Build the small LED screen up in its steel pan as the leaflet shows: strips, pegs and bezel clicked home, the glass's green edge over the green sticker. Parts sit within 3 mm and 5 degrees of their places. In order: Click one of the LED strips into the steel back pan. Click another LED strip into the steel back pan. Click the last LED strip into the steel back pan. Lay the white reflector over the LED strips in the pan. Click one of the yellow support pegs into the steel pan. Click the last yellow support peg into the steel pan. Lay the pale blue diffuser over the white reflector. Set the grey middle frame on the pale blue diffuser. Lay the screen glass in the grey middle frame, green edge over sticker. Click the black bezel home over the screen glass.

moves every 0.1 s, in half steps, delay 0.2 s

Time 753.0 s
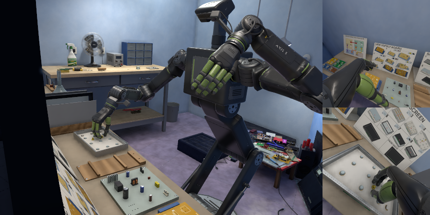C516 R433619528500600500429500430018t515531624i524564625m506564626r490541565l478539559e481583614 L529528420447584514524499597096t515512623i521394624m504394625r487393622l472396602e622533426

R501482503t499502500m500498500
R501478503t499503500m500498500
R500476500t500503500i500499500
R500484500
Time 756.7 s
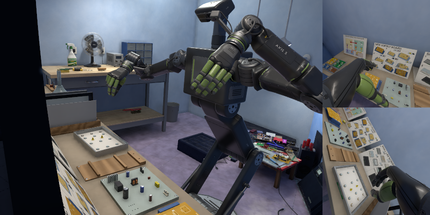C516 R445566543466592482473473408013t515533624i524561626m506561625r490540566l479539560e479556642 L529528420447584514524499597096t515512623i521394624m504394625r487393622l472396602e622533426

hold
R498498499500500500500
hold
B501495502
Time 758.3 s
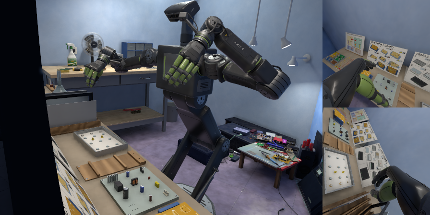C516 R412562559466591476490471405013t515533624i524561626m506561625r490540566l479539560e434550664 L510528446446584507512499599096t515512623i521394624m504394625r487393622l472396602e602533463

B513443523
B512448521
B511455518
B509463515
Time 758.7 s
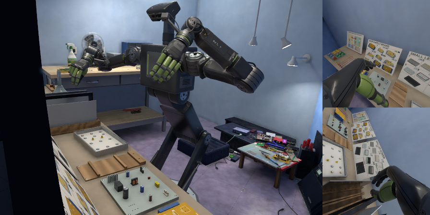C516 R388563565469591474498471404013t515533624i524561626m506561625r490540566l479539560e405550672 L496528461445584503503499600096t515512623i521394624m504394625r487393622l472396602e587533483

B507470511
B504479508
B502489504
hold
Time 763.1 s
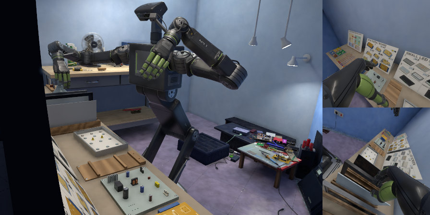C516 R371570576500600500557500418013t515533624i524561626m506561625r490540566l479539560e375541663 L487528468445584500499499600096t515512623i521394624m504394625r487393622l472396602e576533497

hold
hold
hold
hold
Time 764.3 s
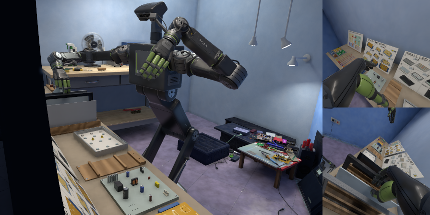C516 R371582577509599486557484419013t515533624i524561626m506561625r490540566l479539560e378538670 L487528468445584500499499600096t515512623i521394624m504394625r487393622l472396602e576532497

R501510503
hold
R502498501
hold
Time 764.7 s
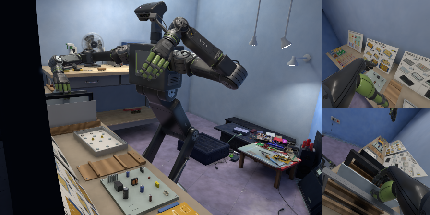C516 R371586577509599487557484419013t515533624i524561626m506561625r490540566l479539560e378539670 L487528468445584500499499600096t515512623i521394624m504394625r487393622l472396602e576532497

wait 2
Rt500505500i500494500m500496500
hold
Rt500505500i499494500m500496500
Rt500505500i499494500m500495500
Rt500505500i500494500
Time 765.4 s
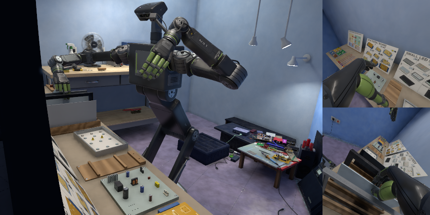C516 R371586577509599487557484419005t515537625i524556626m506558625r490540566l479539560e378539670 L487528468445584500499499600096t515512623i521394624m504394625r487393622l472396602e576532497

Rt499500500i500498499m500495500
Rt500506498i499495498m500498499
Rt501517494i497491496m500495497r500500498l500500498
Rt503528488i497490495m499493495r500500497l501500497
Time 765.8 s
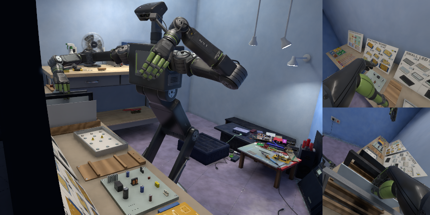C516 R371585577509599487557484419000t515537625i524552626m506553626r490540566l479539560e378539670 L487528468445584500499499600096t515512623i521394624m504394625r487393622l472396602e576532497

Rt504530486i497489494m499492495
Rr500500497l501501497
Rt504527488i497487494r500500497
Rm499490495l500500498
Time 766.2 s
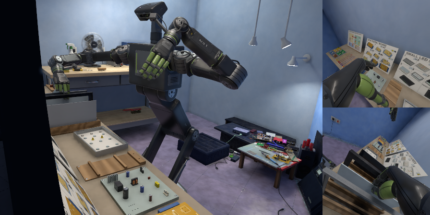C516 R371586577509599487557484419000t515540624i523552626m506553624r491540563l479539557e378539670 L487528468445584500499499600096t515512623i521394624m504394625r487393622l472396602e576532497

Rr500500497l500500498
hold
R502488501504500502500r499501497l500501498
R503474499509500506500
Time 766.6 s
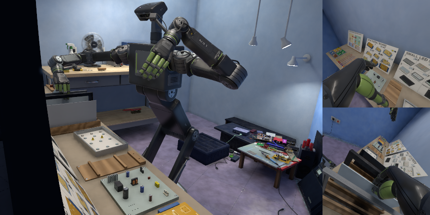C516 R371586577509599487557484419000t515541624i523553626m505553624r491540559l479540554e378539670 L487528468445584500499499600096t515512623i521394624m504394625r487393622l472396602e576532497

R503452497515500510500
R503432497518500514500m501490495r500501499l500501499
R503414499513500510500
R502400501507500505500
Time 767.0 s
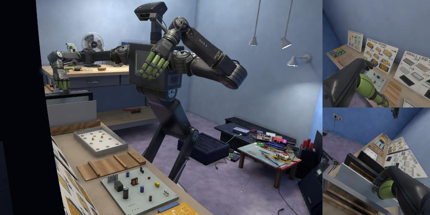C516 R371579577504600495557494418000t515541624i523553626m505553624r490541557l478541552e377539668 L487528468445584500499499600096t515512623i521394624m504394625r487393622l472396602e576532497

R501392503t503526488r500501499l500501499e488476478
R501390503
R504392500500502500500
R511394494501508498500
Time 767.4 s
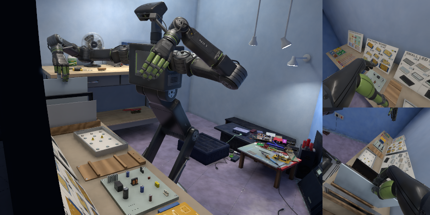C516 R371560577500600499558499418000t515541624i523553626m507553624r490542557l478542551e374535663 L487528468445584500499499600096t515512623i521394624m504394625r487393622l472396602e576533497

R526412483503516499500
R545444469503526499500
R558472459503534499500
R561490456504538500500
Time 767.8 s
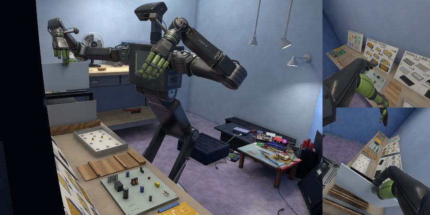C516 R373539575501600500552499415000t515541624i523553626m507553624r490542556l478542551e371530655 L487528468445584500499499600096t515512623i521394624m504394625r487393622l472396602e576533497

R561498456504538500500e492488471
R561500456503536499500e494486467
R559500455503538499500e493484454
R559500457503538499500e494482446
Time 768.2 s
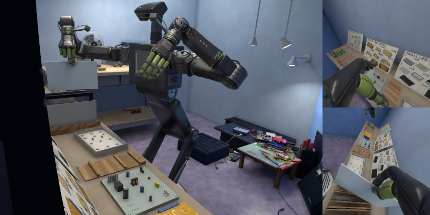C516 R386536565502600503528502404000t515541624i523553626m507553624r490542556l478542551e370528649 L487528468445584500499499600096t515512623i521394624m504394625r487393622l472396602e576532497

R548500468503528499500
R523498486501514498500
hold
hold
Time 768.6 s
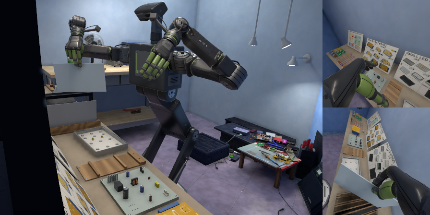C516 R399536556503600505503505400000t515541624i523553626m507553624r490542556l478542551e369525639 L487528468445584500499499600096t515512623i521394624m504394625r487393622l472396602e576533497

hold
R501498503
R505498498500502500500
R523498481502514501500
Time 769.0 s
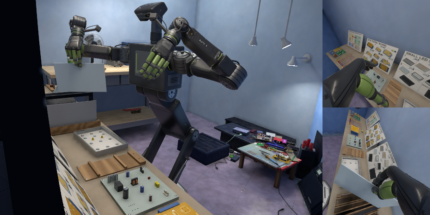C516 R399536556504600504502504400000t515541624i523553626m507553624r490542556l478542551e369524638 L487528468445584500499499600096t515512623i521394624m504394625r487393622l472396602e576533497

R542498465504528500500
R553496455506534500500
R556496454507536499500
R555496455505536498500
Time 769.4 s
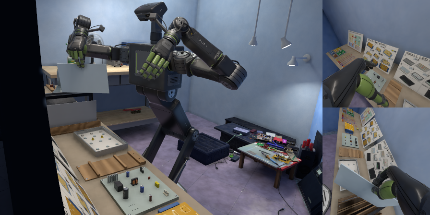C516 R405536551505600506488507401000t515541624i523553626m507553624r490542556l478542551e369522631 L487528468445584500499499600096t515512623i521394624m504394625r487393622l472396602e576533497

R552498456504536500500
R552498456504536500500
R552496456505536498500e535452426
R552496456505536498500e539442436
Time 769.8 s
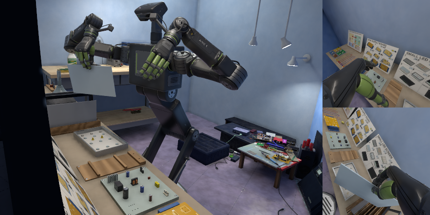C516 R417536540508599509462511408000t515541624i523553626m507553624r490542556l478542551e372516613 L487528468445584500499499600096t515512623i521394624m504394625r487393622l472396602e576533497

R551498458504534500500e546440439
R551512458504534500500e551450439
R547528459505534498500e549472438
R534556469503526499500t504526489r500501500
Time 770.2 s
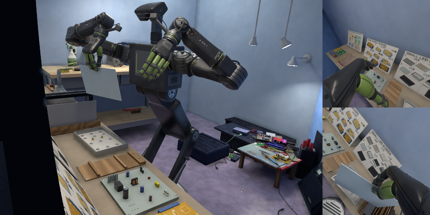C516 R428537530511599511440516422000t515541624i523553626m507553624r490542556l478542551e381504597 L487528468445584500499499600096t515512623i521394624m504394625r487393622l472396602e576533497

R522582483500516500500
R514598493501510498500
R511598494501508498500
R509592495500506500500
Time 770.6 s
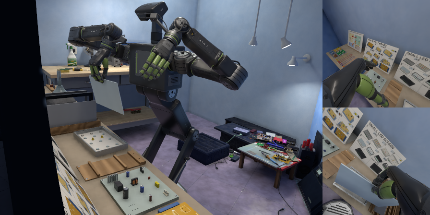C516 R436551524514598511427518434000t515541625i523553626m507553624r490543556l478542551e389504587 L487528468445584500499499600096t515512623i521394624m504394625r487393622l472396602e576533497

R510584496500504500500
R510566497500504500500e506530485
R505546498500504500500
R502522501
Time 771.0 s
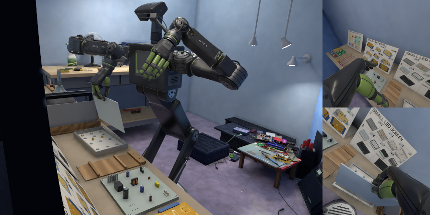C516 R438571522515598512425519437000t515541625i523553626m507553624r490543556l478542551e389515582 L487528468445584500499499600096t515512623i521394624m504394625r487393622l472396602e576533497

hold
hold
hold
hold
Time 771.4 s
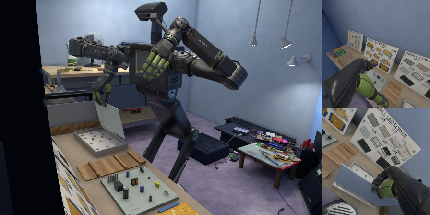C516 R438576522515598511424519438000t515541625i523553626m507553624r490543556l478542551e390518580 L487528468445584500499499600096t515512623i521394624m504394625r487393622l472396602e576533497

hold
R498496504
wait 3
R498516504498500499500
R497532503497498497500
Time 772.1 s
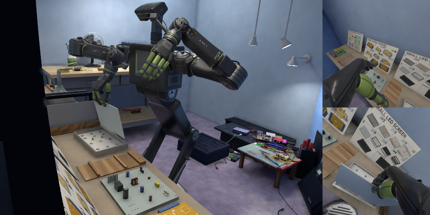C516 R438576522515598511424519438000t515541625i523553626m507553624r490543556l478542551e390518580 L487528468445584500499499600096t515512623i521394624m504394625r487393622l472396602e576533497

R497534503
R497524501499500497500
R499514502
R499510502501500498500
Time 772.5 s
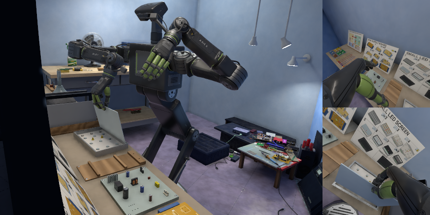C516 R438581522516598510424519437000t515541625i523553626m507553624r490543556l478542551e389522581 L487528468445584500499499600096t515512623i521394624m504394625r487393622l472396602e576533497

hold
hold
R500506504
hold
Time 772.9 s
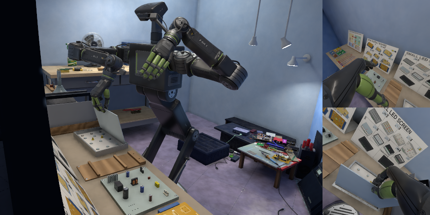C516 R437583521517598510425520437000t515541625i523553626m507553624r490543556l478542551e389523581 L487528468445584500499499600096t515512623i521394624m504394625r487393622l472396602e576533497

Rt505505498i500499500m500499500l501500500
Rt509487501i500499500
Rt508478503i500499500m500499500
Rt506473503
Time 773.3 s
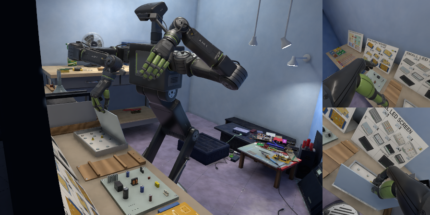C516 R437583521517598511425520437000t516541625i523554626m507554625r490543556l478542551e389523581 L487528468445584500499499600096t515512623i521394624m504394625r487393622l472396602e576533497

Rt506473501
Rt507473498
Rt508474495
Rt509475492
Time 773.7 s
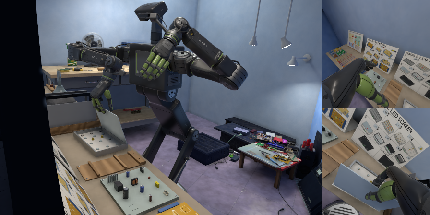C516 R437584522517598511425520437021t524517628i523553626m507553625r490543556l479542551e389524581 L487528468445584500499499600096t515512623i521394624m504394625r487393622l472396602e576533497

Rt509476490
Rt510483491
Rt511491493
Rt511495494
